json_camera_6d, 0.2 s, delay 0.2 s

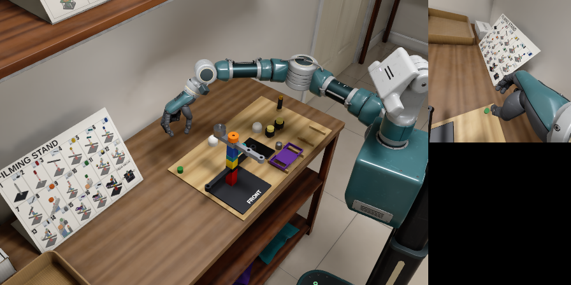R -120 -38 1453, 5 89 44, -99 11 -12, 35, tips 15 22 124, 23 72 125, 6 72 125, -10 41 66, -21 39 60. Base. Camera 1179, 1 -73 -69
{"arm": {"position": [-0.120, -0.038, 1.453], "rotation": [0.157, 0.432, -0.888, -0.986, 0.113, -0.119], "gripper": 0.035, "thumb": [0.015, 0.022, 0.124], "index": [0.023, 0.072, 0.125], "middle": [0.006, 0.072, 0.125], "ring": [-0.010, 0.041, 0.066], "little": [-0.021, 0.039, 0.060]}, "base": [0.000, 0.000, 0.000]}

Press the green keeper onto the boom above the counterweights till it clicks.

{"arm": {"position": [-0.126, 0.046, 1.535], "rotation": [0.160, 0.429, -0.889, -0.986, 0.106, -0.127], "gripper": 0.039, "thumb": [0.015, 0.020, 0.124], "index": [0.023, 0.074, 0.125], "middle": [0.006, 0.073, 0.125], "ring": [-0.010, 0.041, 0.066], "little": [-0.021, 0.039, 0.059]}, "base": [0.000, 0.000, 0.000]}
